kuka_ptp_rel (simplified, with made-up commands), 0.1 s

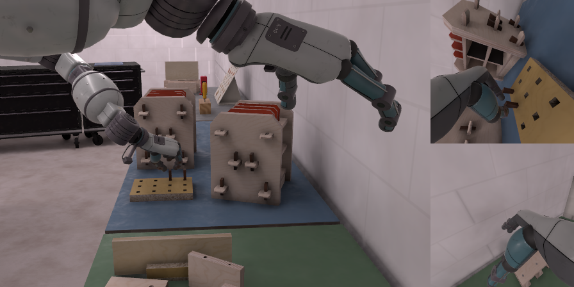R joints 117 61 -105 85 67 -40 97, 904 -434 456, 48 51 -72, 73 -69 0, 119, tips 21 -14 152, 34 129 154, 9 130 155. L joints 86 65 -109 110 8 -74 69, 644 478 79, 9 61 -78, -99 -4 -15, 7, tips 22 -39 153, 24 -78 155, 9 -55 93. Torso joints 542. Base. Camera 705 -1005 565, 7 96 -26, 100 -7 -1

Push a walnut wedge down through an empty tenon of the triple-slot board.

R: PTP_REL {A1 0.00, A2 0.06, A3 0.00, A4 0.04, A5 0.00, A6 0.01, A7 -0.01}
L: PTP_REL {A1 -0.56, A2 -0.30, A3 0.00, A4 -0.42, A5 -0.43, A6 0.11, A7 0.44}
